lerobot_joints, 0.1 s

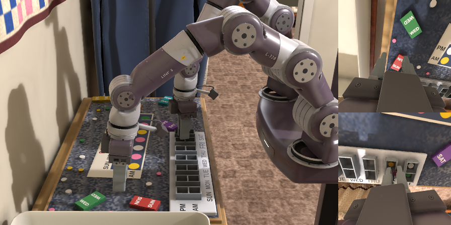R joints -22 19 18 113 -1 30 8, 379 -58 840, 1 0 -100, 27 -96 0, 13. L joints 10 31 16 77 1 50 -10, 541 268 890, 9 1 -100, 0 -100 -1, 40. Torso joints 599. Base. Camera 430 1117 1466, 0 -90 -43, -100 0 0
{"right_j1.pos": -22.5, "right_j2.pos": 18.6, "right_j3.pos": 17.9, "right_j4.pos": 112.8, "right_j5.pos": -0.6, "right_j6.pos": 29.9, "right_j7.pos": 7.6, "right_grip.pos": 14, "left_j1.pos": 9.6, "left_j2.pos": 31.3, "left_j3.pos": 16.2, "left_j4.pos": 77.3, "left_j5.pos": 0.7, "left_j6.pos": 50.0, "left_j7.pos": -10.1, "left_grip.pos": 43, "t1.pos": 598.8, "forward.pos": 0.0, "left.pos": 0.0, "turn_left.pos": 0.0}

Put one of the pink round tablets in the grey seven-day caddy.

{"right_j1.pos": -24.7, "right_j2.pos": 17.5, "right_j3.pos": 18.3, "right_j4.pos": 114.1, "right_j5.pos": -0.7, "right_j6.pos": 29.4, "right_j7.pos": 9.9, "right_grip.pos": 13, "left_j1.pos": 9.6, "left_j2.pos": 31.3, "left_j3.pos": 16.2, "left_j4.pos": 77.3, "left_j5.pos": 0.7, "left_j6.pos": 50.0, "left_j7.pos": -10.1, "left_grip.pos": 43, "t1.pos": 598.9, "forward.pos": 0.0, "left.pos": 0.1, "turn_left.pos": 0.0}
